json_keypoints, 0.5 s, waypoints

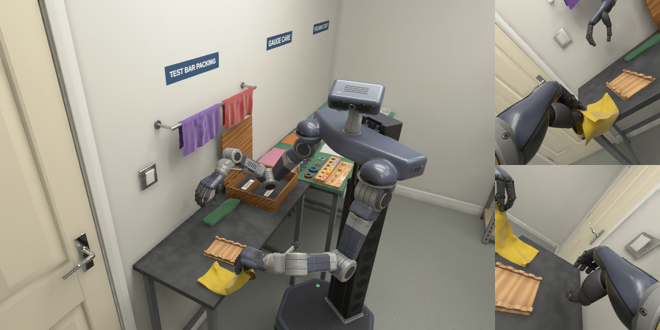R 553 -204 992, 32 19 -93, 80 47 38, 49, tips 15 15 125, 22 79 126, 4 79 125, -13 79 122, -28 82 110. L 540 128 933, 28 -38 -88, -51 72 -47, 0, tips 14 -43 124, 22 -52 126, 2 -49 126, -13 -47 122, -27 -49 109. Base. Camera 901 944 1831, -36 -80 -48, -91 41 1
{"right": {"points": [514.3, -227.4, 1103.3, 525.5, -220.7, 979.0, 580.9, -187.9, 1005.2], "thumb": [14.7, 14.6, 124.5], "index": [21.5, 79.1, 125.8], "middle": [4.0, 79.0, 125.4], "ring": [-12.8, 79.4, 121.8], "little": [-27.7, 81.6, 109.6]}, "left": {"points": [506.9, 173.9, 1038.3, 535.3, 135.0, 928.0, 545.5, 120.7, 937.5], "thumb": [13.9, -42.7, 124.0], "index": [21.8, -52.0, 126.2], "middle": [2.4, -49.2, 126.4], "ring": [-12.6, -46.9, 122.0], "little": [-27.3, -49.1, 109.4]}, "base": [0.0, 0.0, 0.000]}

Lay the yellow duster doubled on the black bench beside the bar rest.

{"right": {"points": [514.5, -227.4, 1103.3, 525.7, -220.7, 979.0, 581.0, -187.9, 1005.2], "thumb": [14.8, 14.3, 124.5], "index": [21.5, 79.3, 125.8], "middle": [4.0, 78.6, 125.3], "ring": [-12.7, 79.0, 121.9], "little": [-27.7, 81.8, 109.6]}, "left": {"points": [549.8, 108.7, 1059.6, 566.0, 87.3, 942.2, 577.0, 71.7, 948.3], "thumb": [20.4, -79.9, 101.8], "index": [18.2, -27.6, 114.1], "middle": [5.5, -36.2, 119.2], "little": [-27.4, -49.8, 109.4]}}
